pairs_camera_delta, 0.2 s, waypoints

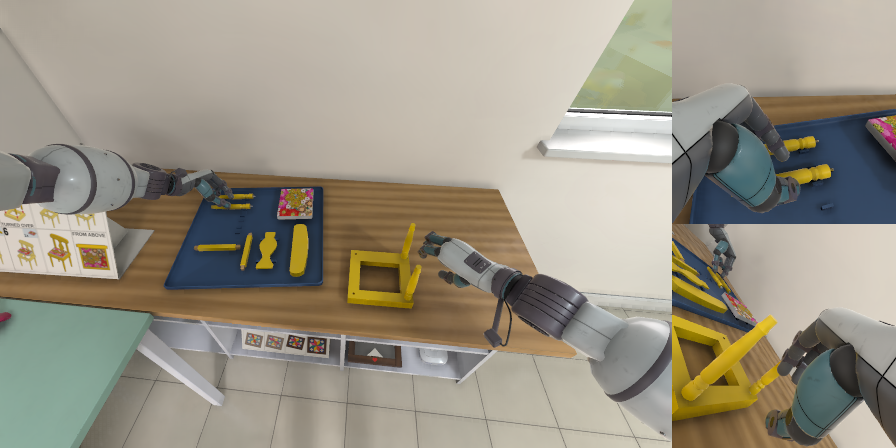R 247 98 693, -11 18 98, -60 -80 7, 46, tips 22 25 153, 30 91 154, 5 91 154. L -376 -86 965, 57 55 61, 4 72 -69, 12, tips 21 -35 153, 23 -81 155, 9 -54 93. Base. Head 6 46. Camera 685, 0 -69 -72

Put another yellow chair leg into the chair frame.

R: position x=+0 y=+0 z=+0 grip=+1 thumb thumb_x=+0 thumb_y=+0 thumb_z=+0 middle middle_x=+0 middle_y=+0 middle_z=+0 | L: position x=+0 y=+10 z=+11 rotation rx=-0.5 ry=+0.7 rz=+0.0 grip=-1 thumb thumb_x=+0 thumb_y=+0 thumb_z=+0 index index_x=+0 index_y=+0 index_z=+0 middle middle_x=+1 middle_y=+0 middle_z=+0
